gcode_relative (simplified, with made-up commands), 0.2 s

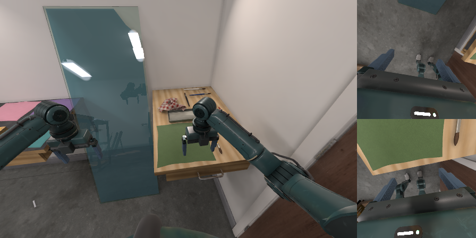R 470 -162 928, 0 0 -100, 0 -100 0, 110. L 497 286 947, 0 0 -100, 0 -100 0, 110. Base. Head -10 38. Camera 114 -15 1390, 78 -14 -62, -17 -98 0

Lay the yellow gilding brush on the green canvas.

T1 G91 G1 X12.9 Y-13.5 Z4.0 A0.0 B0.0 C0.0 S91.0
